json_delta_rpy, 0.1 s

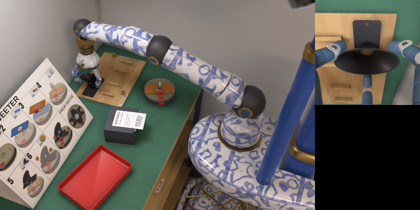R 699 -42 879, 0 0 -100, 90 -43 0, 74, tips 0 -45 147, 39 22 147, -39 22 147. Base. Camera 27 888 1946, 25 -63 -74, -92 -39 1

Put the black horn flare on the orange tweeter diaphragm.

{"arm": {"grip": 0.43, "thumb": {"thumb_x": 0.0, "thumb_y": -5.5, "thumb_z": -0.8}, "index": {"index_x": 3.7, "index_y": 2.7, "index_z": -1.0}, "middle": {"middle_x": -3.7, "middle_y": 2.7, "middle_z": -1.0}}}
